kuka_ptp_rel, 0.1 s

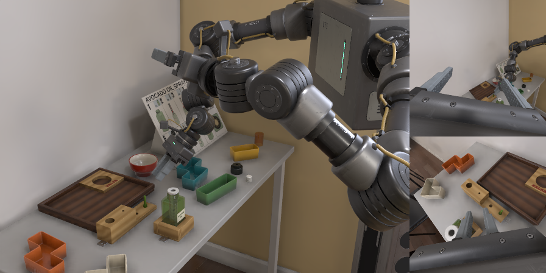R joints 76 30 -120 102 -17 -49 -60, 584 -154 916, 65 19 -74, 28 -96 0, 24. L joints 51 59 -18 111 -48 27 -123, 538 248 1374, 35 -93 -7, -86 -29 -41, 110. Torso joints 874. Camera 624 1218 1646, -12 -91 -40, -99 13 1

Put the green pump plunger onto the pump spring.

R: PTP_REL {A1 -1.19, A2 0.50, A3 -0.63, A4 -3.40, A5 2.79, A6 2.27, A7 -1.75}
